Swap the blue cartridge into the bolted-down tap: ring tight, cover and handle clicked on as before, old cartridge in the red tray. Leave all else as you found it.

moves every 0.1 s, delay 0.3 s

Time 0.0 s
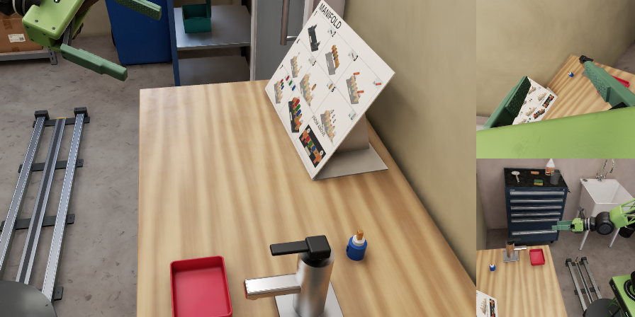C540 R467576406592532476463542417104e323483444

hold
B500500495
B500500481
B500500463
B500500448
B500500439
B500500437
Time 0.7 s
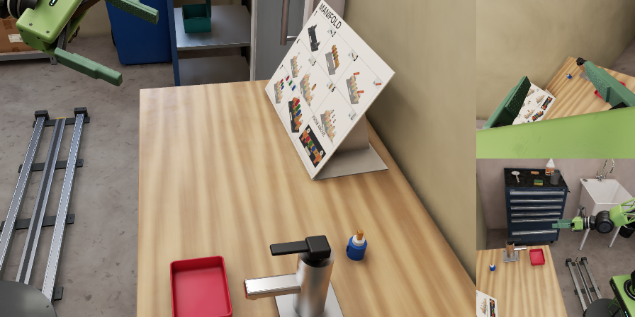C540 R466576400591532472460542419104e323483443

B500500441
B500500450
B500500465
B500500484
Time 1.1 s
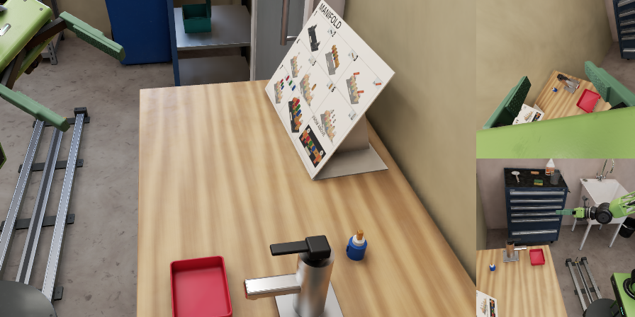C540 R455576371584532457447542427104e323483439

hold
hold
hold
hold
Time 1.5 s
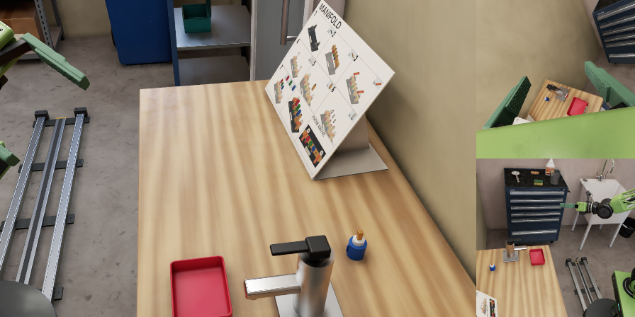C540 R448576357580532450440542432104e322483437

R509504497506502499460
R519509494513504499460
R533515490520507498460
R541519490526509497460
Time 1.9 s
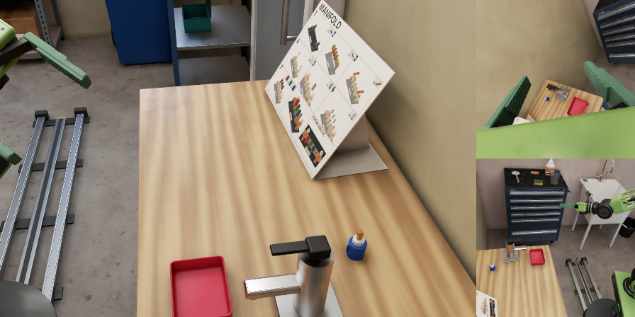C540 R449577358580532450440543432104e322483437

R547523490530511497471
R548525492531513497500
R548526495532515498500
R547527498531515499500
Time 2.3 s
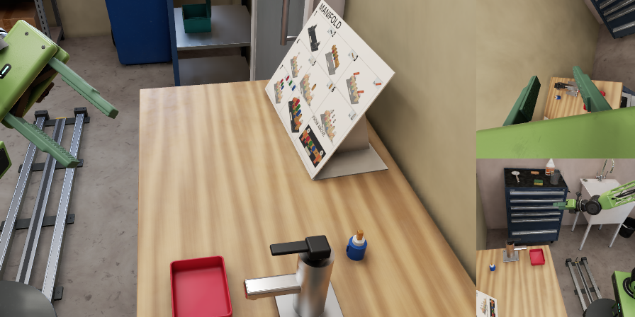C540 R464584354576545454436564458054e334484430

R540523500526513499500
R532519502521512499500
R529517504519511500500
R532520505520513501500
